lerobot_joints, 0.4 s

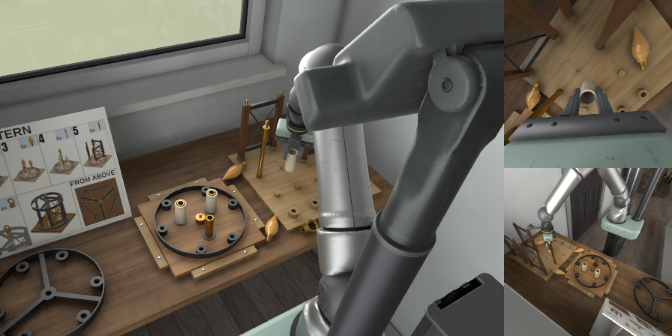R joints 19 44 -11 94 10 36 9, 563 -275 863, 10 -9 -99, -68 -73 0, 28. Torso joints 520. Camera -203 416 1719, 60 -44 -67, -51 -85 10
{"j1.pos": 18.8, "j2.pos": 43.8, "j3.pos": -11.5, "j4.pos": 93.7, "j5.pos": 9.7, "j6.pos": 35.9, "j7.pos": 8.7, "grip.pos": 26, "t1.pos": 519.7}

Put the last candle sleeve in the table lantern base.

{"j1.pos": 6.9, "j2.pos": 32.9, "j3.pos": -17.2, "j4.pos": 110.1, "j5.pos": 9.8, "j6.pos": 31.9, "j7.pos": 23.2, "grip.pos": 18, "t1.pos": 519.7}
